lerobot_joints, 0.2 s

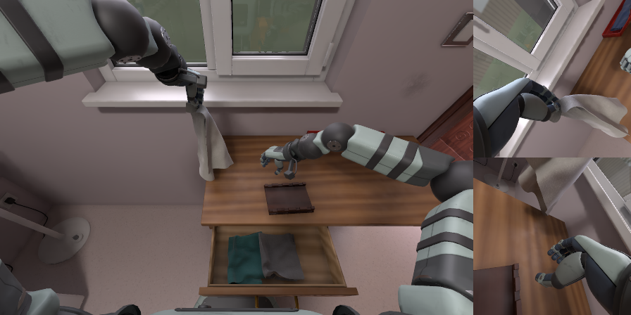R joints 97 46 81 104 49 4 -78, 523 -123 891, -1 1 -100, 70 71 0, 40, tips 12 13 104, 17 65 105, 3 66 105, -10 66 102. L joints 154 18 42 95 41 -25 -24, 547 106 1138, 0 0 -100, -97 24 0, 0, tips 13 -39 102, 16 -50 105, 3 -48 104, -11 -45 102. Torso joints 691. Base. Head 0 50. Camera 132 -1 1420, 64 0 -77, 0 -100 0
{"right_j1.pos": 96.5, "right_j2.pos": 46.3, "right_j3.pos": 81.4, "right_j4.pos": 104.4, "right_j5.pos": 48.9, "right_j6.pos": 4.4, "right_j7.pos": -77.6, "right_grip.pos": 49, "right_thumb_x.pos": 12.4, "right_thumb_y.pos": 13.2, "right_thumb_z.pos": 104.3, "right_index_x.pos": 17.5, "right_index_y.pos": 65.4, "right_index_z.pos": 105.1, "right_middle_x.pos": 3.0, "right_middle_y.pos": 65.5, "right_middle_z.pos": 105.3, "right_ring_x.pos": -10.4, "right_ring_y.pos": 66.2, "right_ring_z.pos": 101.9, "left_j1.pos": 154.2, "left_j2.pos": 17.8, "left_j3.pos": 42.0, "left_j4.pos": 94.7, "left_j5.pos": 40.5, "left_j6.pos": -25.3, "left_j7.pos": -23.6, "left_grip.pos": 0, "left_thumb_x.pos": 13.1, "left_thumb_y.pos": -39.4, "left_thumb_z.pos": 101.5, "left_index_x.pos": 16.3, "left_index_y.pos": -50.3, "left_index_z.pos": 104.8, "left_middle_x.pos": 2.8, "left_middle_y.pos": -47.5, "left_middle_z.pos": 104.2, "left_ring_x.pos": -10.7, "left_ring_y.pos": -44.7, "left_ring_z.pos": 102.3, "t1.pos": 690.9, "forward.pos": 0.0, "left.pos": 0.0, "turn_left.pos": 0.0, "pan.pos": 0.1, "tilt.pos": 50.0}

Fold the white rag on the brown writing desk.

{"right_j1.pos": 96.5, "right_j2.pos": 46.3, "right_j3.pos": 81.4, "right_j4.pos": 104.4, "right_j5.pos": 48.9, "right_j6.pos": 4.4, "right_j7.pos": -77.6, "right_grip.pos": 49, "right_thumb_x.pos": 12.6, "right_thumb_y.pos": 13.2, "right_thumb_z.pos": 104.3, "right_index_x.pos": 17.5, "right_index_y.pos": 65.4, "right_index_z.pos": 105.0, "right_middle_x.pos": 3.0, "right_middle_y.pos": 65.4, "right_middle_z.pos": 105.2, "right_ring_x.pos": -10.4, "right_ring_y.pos": 65.8, "right_ring_z.pos": 101.9, "left_j1.pos": 154.3, "left_j2.pos": 17.9, "left_j3.pos": 42.1, "left_j4.pos": 93.9, "left_j5.pos": 40.2, "left_j6.pos": -25.9, "left_j7.pos": -24.0, "left_grip.pos": 0, "left_thumb_x.pos": 16.2, "left_thumb_y.pos": -57.0, "left_thumb_z.pos": 92.2, "left_index_x.pos": 16.5, "left_index_y.pos": -35.1, "left_index_z.pos": 98.7, "left_middle_x.pos": 3.5, "left_middle_y.pos": -42.5, "left_middle_z.pos": 101.7, "left_ring_x.pos": -10.7, "left_ring_y.pos": -44.7, "left_ring_z.pos": 102.3, "t1.pos": 690.9, "forward.pos": 0.0, "left.pos": -0.1, "turn_left.pos": 0.0, "pan.pos": 0.3, "tilt.pos": 50.1}
